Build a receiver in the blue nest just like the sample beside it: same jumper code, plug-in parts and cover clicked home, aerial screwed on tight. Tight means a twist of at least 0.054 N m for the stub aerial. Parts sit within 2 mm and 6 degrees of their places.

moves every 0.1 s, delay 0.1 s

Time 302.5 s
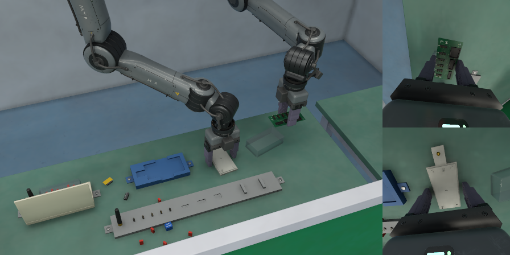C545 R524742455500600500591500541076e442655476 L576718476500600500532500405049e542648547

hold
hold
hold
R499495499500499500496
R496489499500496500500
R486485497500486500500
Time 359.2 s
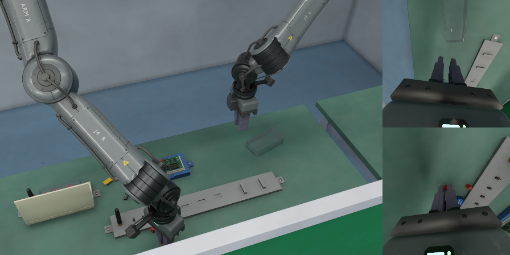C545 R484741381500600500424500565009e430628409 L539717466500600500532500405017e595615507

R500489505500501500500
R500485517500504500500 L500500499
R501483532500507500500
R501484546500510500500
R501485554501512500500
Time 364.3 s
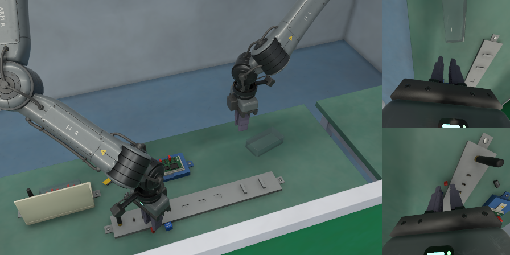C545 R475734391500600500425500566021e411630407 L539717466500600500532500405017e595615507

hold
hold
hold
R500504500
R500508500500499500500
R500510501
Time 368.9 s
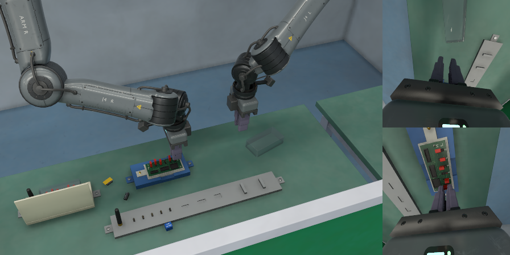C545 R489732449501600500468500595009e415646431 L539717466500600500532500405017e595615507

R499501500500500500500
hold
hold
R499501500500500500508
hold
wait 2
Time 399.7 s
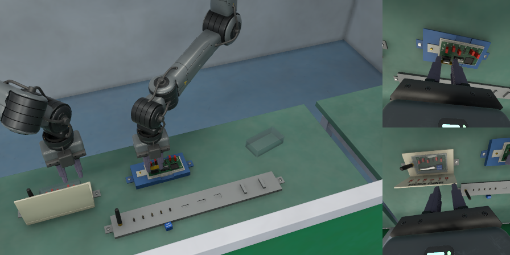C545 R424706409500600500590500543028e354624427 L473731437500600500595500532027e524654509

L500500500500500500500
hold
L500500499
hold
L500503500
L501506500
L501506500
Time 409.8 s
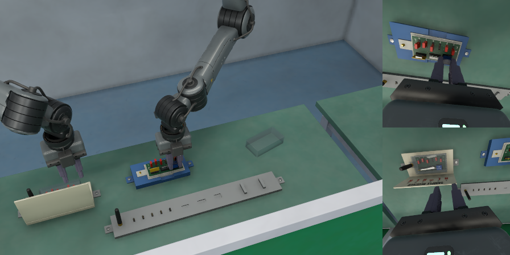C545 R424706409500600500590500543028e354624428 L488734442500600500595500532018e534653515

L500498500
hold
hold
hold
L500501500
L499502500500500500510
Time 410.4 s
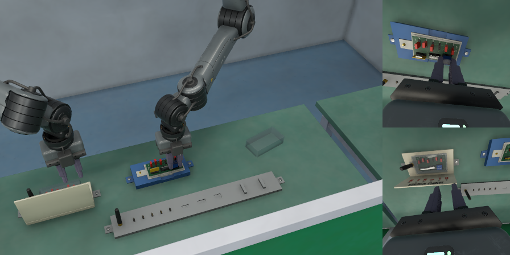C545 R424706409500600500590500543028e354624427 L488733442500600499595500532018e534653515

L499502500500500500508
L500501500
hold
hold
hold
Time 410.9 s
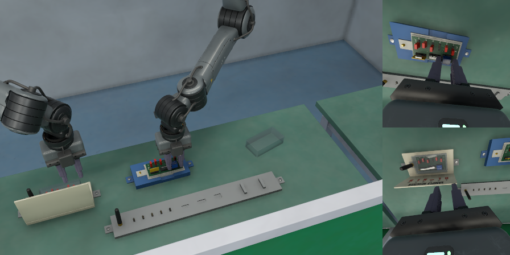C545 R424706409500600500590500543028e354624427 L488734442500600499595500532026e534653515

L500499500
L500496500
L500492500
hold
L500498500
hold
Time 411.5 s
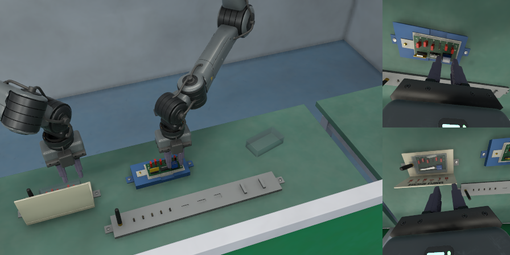C545 R424706409500600500590500543028e354624427 L488732442500600499595500532026e534653516

L500500500500500499474
hold
L500500500500500500500
hold
hold
hold
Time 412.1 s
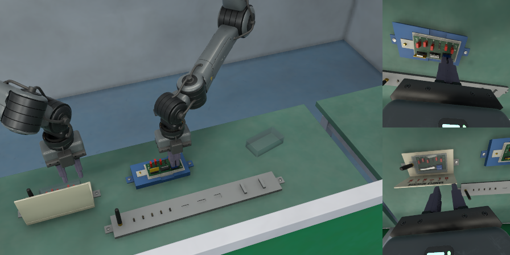C545 R424706409500600500590500543028e354624427 L488731442501600499595500532000e534653516

L500501500
L500503500
L500505500
L500507500
L500510500e504501494
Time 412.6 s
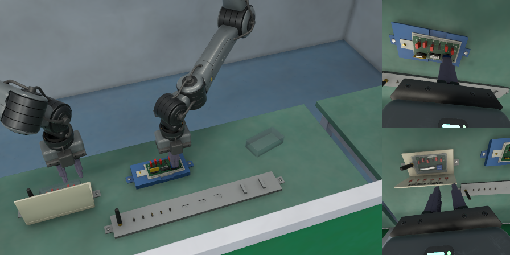C545 R424706409500600500590500543028e354624427 L488732442501600499595500532000e534653515

L500514500
L500516500
hold
L500510500
L500502500
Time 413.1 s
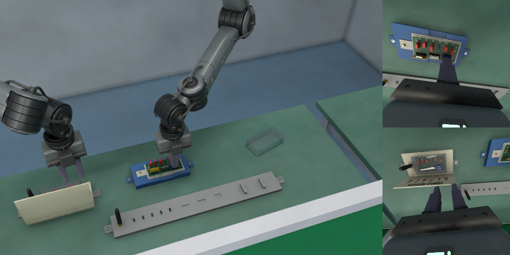C545 R424706409500600500590500543028e354624428 L488733442500600500595500532000e534653514

R499500499 L499500499500500500510
R499500499 L499500499500500500505
hold
hold
hold
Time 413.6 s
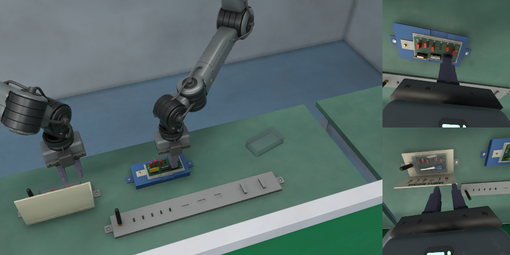C545 R424706409500600500590500543028e354625427 L488733442500600500595499532003e534654514

L499500500
L500498501499500500500
L501497502
L501498501499500500500
hold
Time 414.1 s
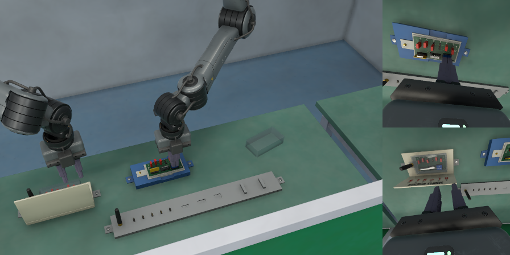C545 R424706409500600500590500543028e354625427 L488732442500600499595500532000e535653515

hold
hold
L500500500500500500526
hold
hold
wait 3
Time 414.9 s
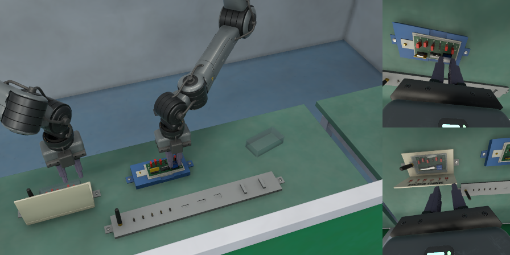C545 R424706409500600500590500543028e354625427 L488732442500600499595500532023e535653515

L500501500
L500504500
L500506500
L500505500
hold
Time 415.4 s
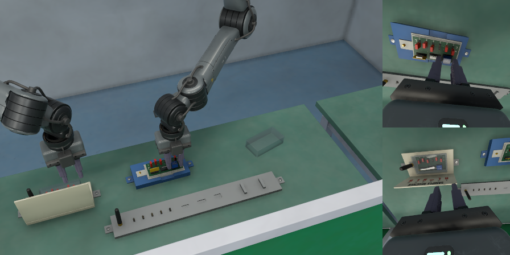C545 R424706409500600500590500543028e354625427 L488733442500600499595500532026e535653514

hold
L500500500500500500490
hold
hold
hold
L500500500500500500496
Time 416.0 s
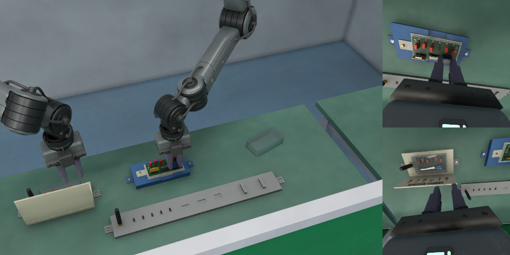C545 R424706409500600500590500543028e354625427 L488734442501600499595500532018e536653514

hold
hold
hold
L500499500
L500498500
hold
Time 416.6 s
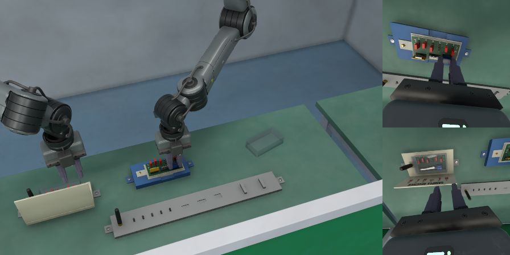C545 R424706409500600500590500543028e354625427 L488733442501600499595500532018e536653514

L500499500
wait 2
L500501500
L500502500500500501510
L500502500500500501508
L500501500500500500500
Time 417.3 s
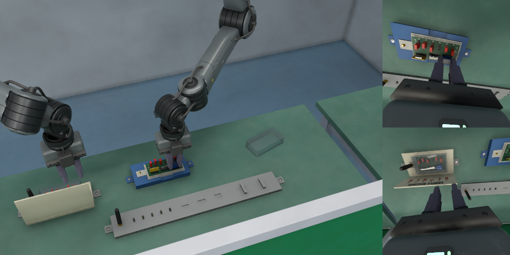C545 R424706409500600500590500543028e354625427 L488734442500600499595501532018e535653515

hold
hold
hold
hold
hold
L500493501
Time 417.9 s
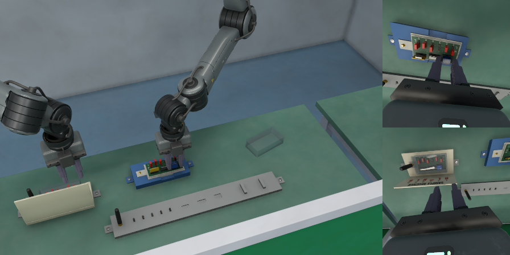C545 R424706409500600500590500543028e354625427 L488734442500600499595500532026e535653514

L502487501500501500540
L511485505500504500540
L522486509500509500540
L538488516500518500540
L550491521500525500540
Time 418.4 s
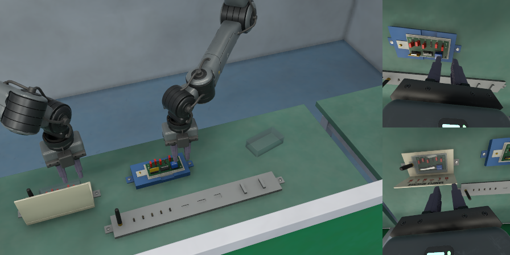C545 R424706409500600500590500543028e354625427 L495727445500600499598501521032e536652520

L557494524501528500539
L558496524501529499500e506490526
L558498523500529499500e515489519
L561499523500529500500e524488515
L560501525501529500500e537484512
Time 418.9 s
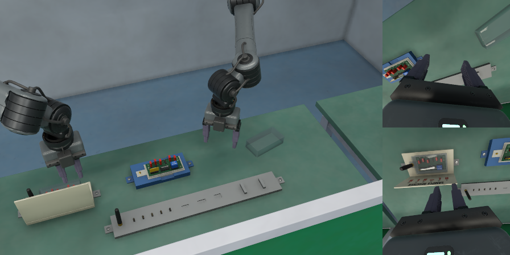C545 R424706409500600500590500543028e354624428 L526724458499600499595500467078e541647537

L558503525501529499500e548478511
L554505522500529500500e550473510
L549507520500528500500
L537509515500522500500
L525511510500514500500
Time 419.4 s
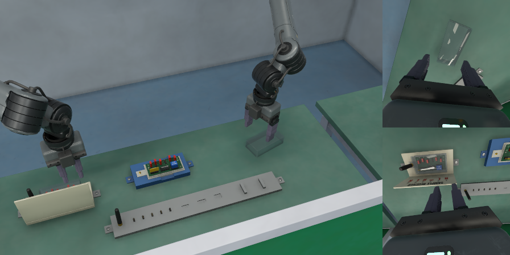C545 R424706409500600500590500543028e354625428 L556727470500600500564500423078e565634543

L512510505500507500500
L503507502
hold
hold
hold
L500508499500500499500
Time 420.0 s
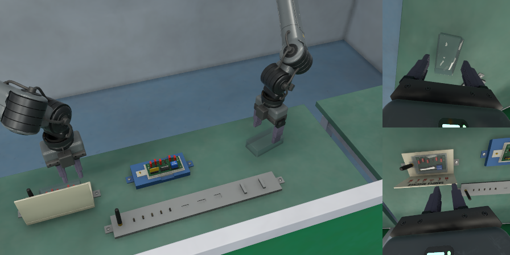C545 R424706409500600500590500543028e354625427 L561730472499600500556500417078e570630543

L500515498
L499518498
L500517499
L500512500
L500507501
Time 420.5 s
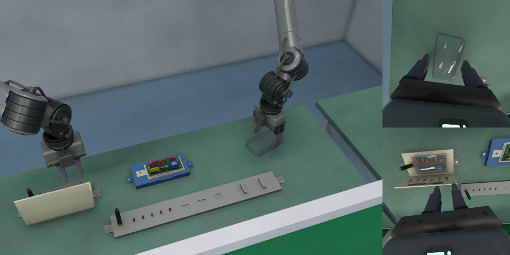C545 R424706409500600500590500543028e354625427 L561738472500600500556500417078e568633541

L500504500
hold
hold
L500499500500500500478
hold
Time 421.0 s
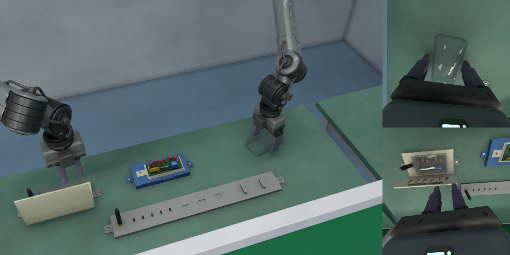C545 R424706409500600500590500543028e354625427 L561740472500600500556500417078e568633540

hold
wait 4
L500500500500500500496
hold
hold
R505501498500492500497e503496491 L499495500
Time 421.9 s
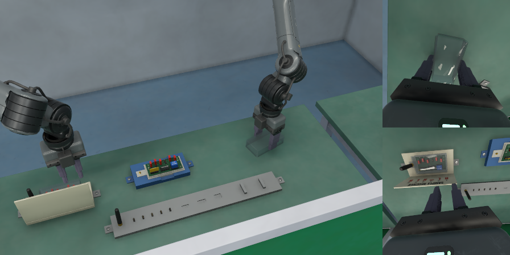C545 R424706409500600500590500543028e354625427 L561739472500600500556500417059e568633540

R511503495500482500497e508492480 L495489498500501500500
R520506489500471500500e517491470 L483485493500502500500
R529508485500464500500e527491463 L468483489500503500500
R537509481500461500500e537492461 L454483485500504500500
R541511478500460500500e542499469 L447485482500505500500
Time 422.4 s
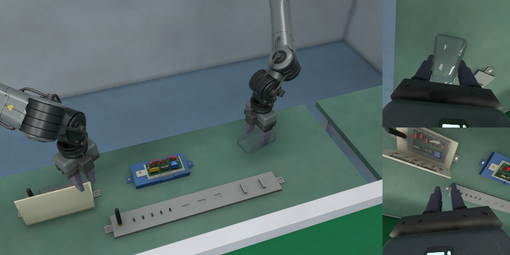C545 R434710404500600500560500580025e362621415 L550732468500600500553500415059e566634541

R538513480500460500500e539504479 L444487480500505500500
R532514485500461500500 L443488480500505500500
R521514490500467500500 L442489480500505500500
R512514494500475500500 L443490481501506500500
R504511497500486500500 L442492481501506500500
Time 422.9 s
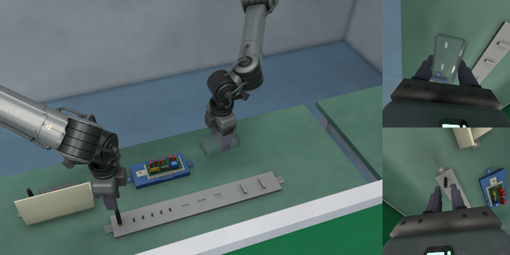C545 R451717395500600500495500600025e382622404 L519725457501600500545500410059e552645532

R501507499500495499500 L442493481500505500500
L443494480499505501500
R500501501 L446496482500505501500
L454499484500505500500
L462503487500504500500
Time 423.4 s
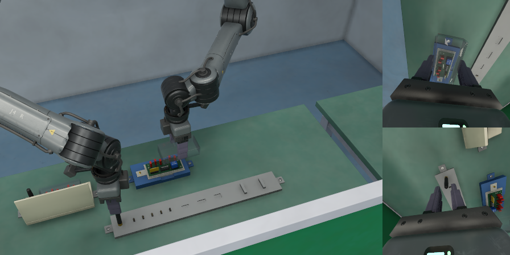C545 R452720395500600500487500599025e384623404 L488722447500600500535500406059e536653518

L477507492
L489510497500501501500
L497509499
L500506500
L500503500
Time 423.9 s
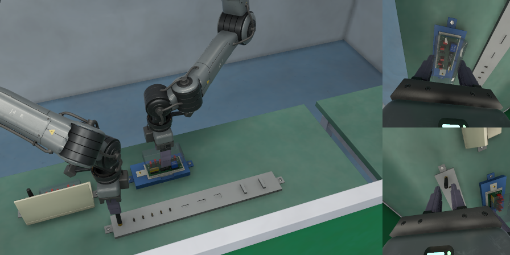C545 R452720395500600500487500599025e383623404 L480726444500600500532500405059e534654507

hold
hold
hold
L500505500
L501509500
L502513500
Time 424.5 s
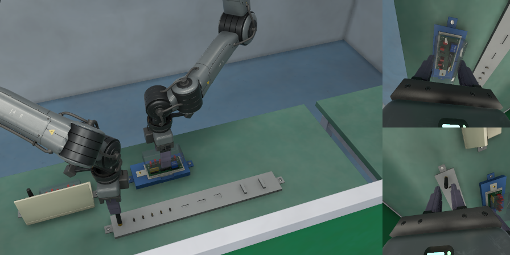C545 R452720395500600500487500599025e383623404 L479728444500600500532500405059e535654506

L501514500
L501512500
L500508500
L500505501
L501503500
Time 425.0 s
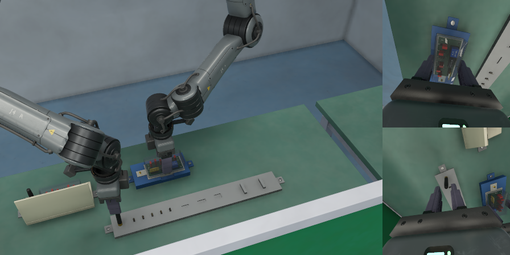C545 R452720395500600500487500599025e383623404 L480734444500600500532500405059e538653502

hold
hold
L501503500500500500490
hold
hold
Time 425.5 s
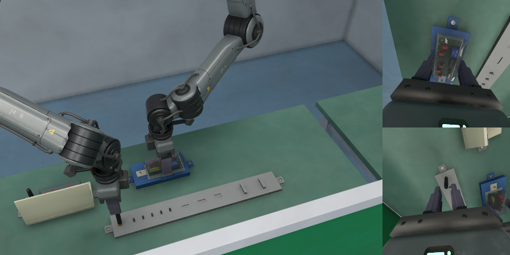C545 R452720395500600500487500599025e383623404 L480734444500600500532500405059e539653502

hold
hold
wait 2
L501507500
L501510500
L501510500
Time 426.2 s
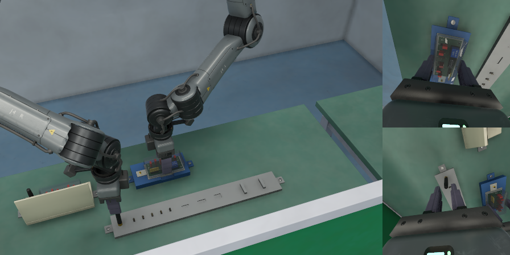C545 R452720395500600500487500599025e383623404 L480735444500600500532500405059e539653501

hold
hold
L501504500
L501498500
L501497500
hold
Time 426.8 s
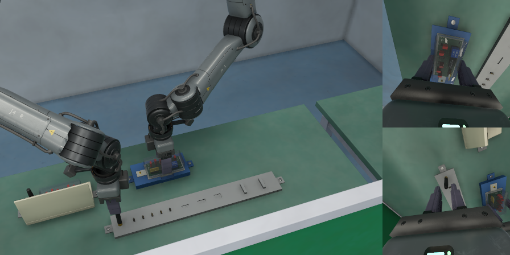C545 R452720395500600500487500599025e383623404 L480735444500600500532500405059e539653502

hold
hold
L501501500
L501502500500500499510
L501502500500500499508
hold
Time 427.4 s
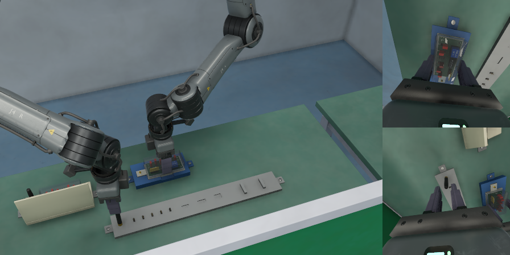C545 R452720395500600500487500599025e383623404 L480735444500600500532500405059e539653502

hold
hold
hold
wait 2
R500505500 L500493500
R500511500500500501500 L500485500
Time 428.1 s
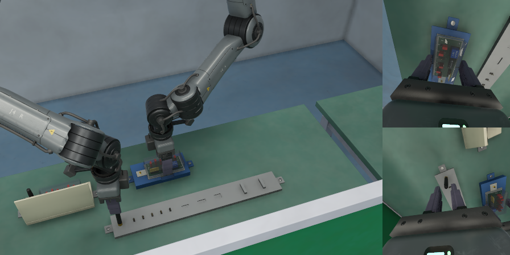C545 R452720395500600500487500599025e383623404 L480735444501600500532500405067e539653501

R500517501 L502480502
R501518500 L508479504
R500516500 L523480508
R500513500 L539483512
R501510501 L551487517
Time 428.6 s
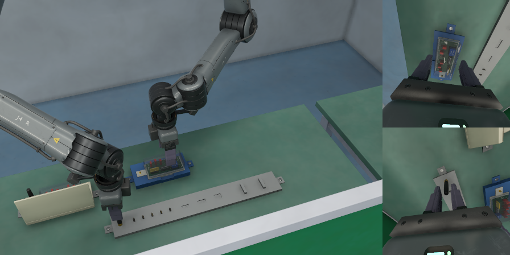C545 R452728395499600500487500599025e386625406 L485724445500600500532500405067e536653512

R501506501500500500483 L556490519
R500502500 L557492519
L557494519
L556495518
L554495517e476493525
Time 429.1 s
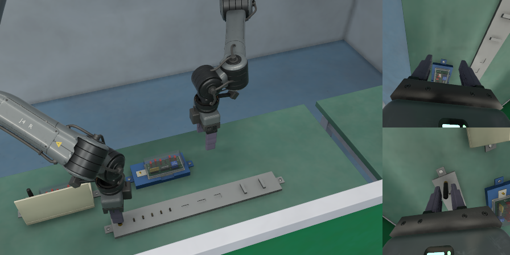C545 R452731395499600500487500599025e387626406 L512719455500600500532500405067e535649533

L546496514e467495519
L537498513e469498508
R500500499499500500497 L526498507e479500501
R500500499499500500497 L515499504e488500499
R499500500500500500497 L506500502
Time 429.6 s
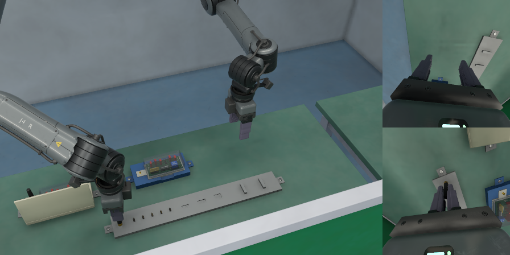C545 R452731395499600500487500599011e387626406 L538717463500600500532500405067e520647540

R500500500500500500497
R500500500500500500504
L500500500
hold
hold
hold
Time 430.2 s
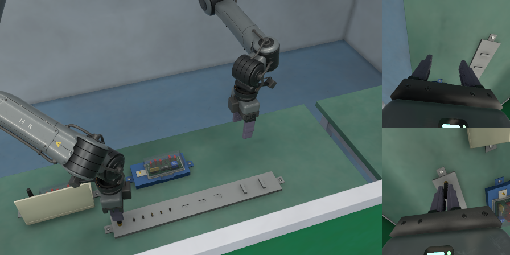C545 R452731395499600500487500599011e387626406 L540717464500600500532500405067e520647540

R500493500
R500487500
R500486501500496500500
R501488504500492500500
R502490509500483500500
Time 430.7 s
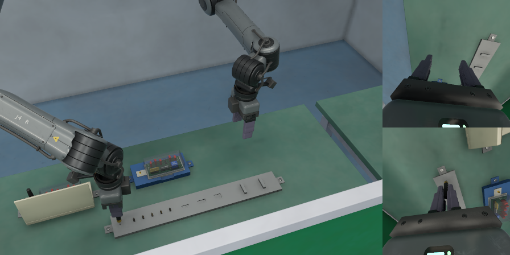C545 R452726395500600500485500599011e385625405 L539717464500600500532500405067e520647540

R503490513500473500500
R505490517500465500500
R506491521501460500500e505491491
R506492524501457500500
R506493525500456500500
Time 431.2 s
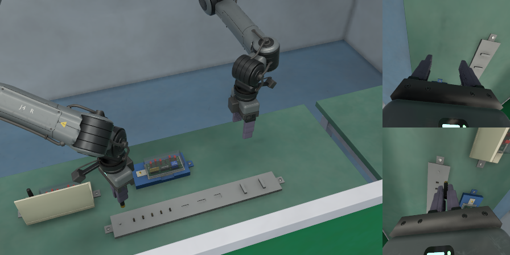C545 R454720404500600500430500571011e386621402 L539717464500600500532500405067e520647540

R506494526500456500500
R507494526500457500500
R507495526500457500500
R506496526500456500500
R506497526500456500500e518496493
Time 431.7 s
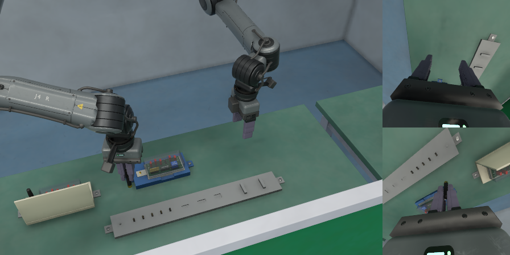C545 R458717419500600500400500495011e391619399 L539717464500600500532500405067e520647540

R506498526500456500500
R506499524501456500500
R506500522501456500500
R505502519500458500500
R504503516500461500500
